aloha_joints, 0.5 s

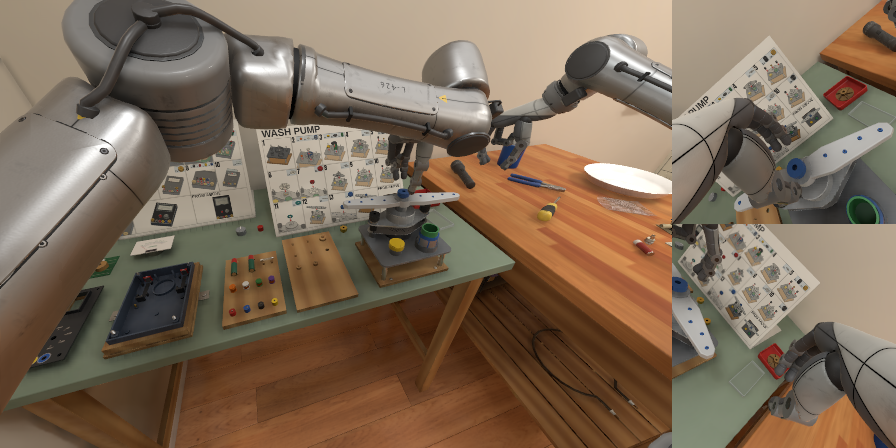R joints 67 87 -43 90 103 -73 -6, 655 -493 222, 0 0 -100, 88 47 0, 29, tips 15 28 134, 25 73 136, 7 73 135, -11 43 71. L joints 122 9 -88 76 84 -79 97, 620 -256 208, 0 0 -100, -100 -5 0, 51, tips 13 -17 134, 26 -84 135, 7 -84 136, -11 -43 70. Torso joints 596. Base. Camera 142 -18 460, 80 -13 -59, -16 -99 0
[2.128, 0.155, -1.535, 1.327, 1.471, -1.385, 1.695, 0.49, 0.013, -0.017, 0.134, 0.026, -0.084, 0.135, 0.007, -0.084, 0.136, -0.011, -0.043, 0.070, 1.174, 1.518, -0.742, 1.576, 1.793, -1.280, -0.099, 0.28, 0.015, 0.028, 0.134, 0.025, 0.073, 0.136, 0.007, 0.073, 0.135, -0.011, 0.043, 0.071, 0.596, 0.000, 0.000, 0.000]

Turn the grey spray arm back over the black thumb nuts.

[2.147, 0.394, -1.484, 1.597, 1.493, -1.421, 1.692, 0.49, 0.013, -0.017, 0.134, 0.026, -0.084, 0.135, 0.007, -0.084, 0.135, -0.011, -0.043, 0.071, 1.173, 1.518, -0.743, 1.576, 1.792, -1.278, -0.099, 0.28, 0.015, 0.028, 0.134, 0.025, 0.073, 0.136, 0.007, 0.073, 0.135, -0.011, 0.043, 0.071, 0.597, 0.000, 0.000, 0.000]
